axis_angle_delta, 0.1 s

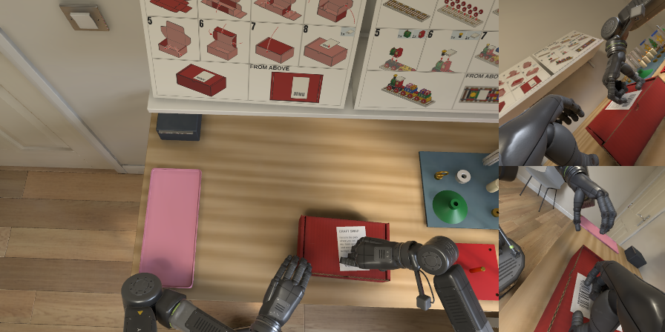R 484 -163 72, -2 10 -99, -11 99 11, 28, tips 16 17 107, 16 77 107, 6 43 74, -10 41 66, -21 39 60. L 409 -9 127, 64 -14 -76, -71 27 -65, 66, tips 15 -6 125, 21 -87 125, 4 -87 125, -13 -88 122, -27 -90 109. Base. Camera 309 81 1163, 32 8 -94, 23 -97 -1

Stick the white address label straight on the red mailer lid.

right position: 0.0 0.0 0.0; gripper: 2.8; thumb: 0.0 0.0 0.0; index: 0.0 0.0 0.0; middle: 0.0 0.0 0.1; ring: 0.0 0.0 0.0; little: 0.0 0.0 0.0
left position: 2.3 0.3 -0.7; rotation: -0.13 -0.31 -0.94 8.6; gripper: 5.4; thumb: 0.0 -0.5 -0.1; index: 0.0 0.5 0.0; middle: 0.0 0.5 0.0; ring: 0.0 0.4 0.0; little: 0.0 0.7 0.1
base: 0.0 0.0 0.0
